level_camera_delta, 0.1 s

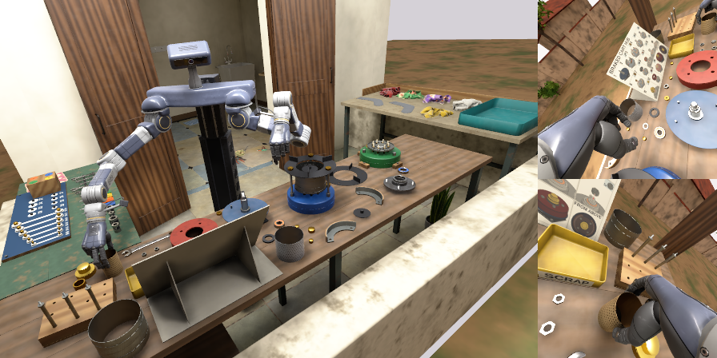R -653 713 834, 0 100 0, 14 0 -99, 58, tips 15 9 124, 23 82 126, 6 83 125, -9 40 60, -21 40 54. L -12 495 1094, -1 100 1, 21 -1 98, 10, tips 15 -29 125, 15 -64 125, 7 -43 74, -10 -40 66, -21 -39 60. Base. Camera 782, -4 47 88, 100 9 0

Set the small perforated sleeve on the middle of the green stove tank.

R500497501500500500485t501516499i499492500m500493499r500501497l500501498 L500500500500500500499t500500500i500501500m500500500l500499499 B500500500
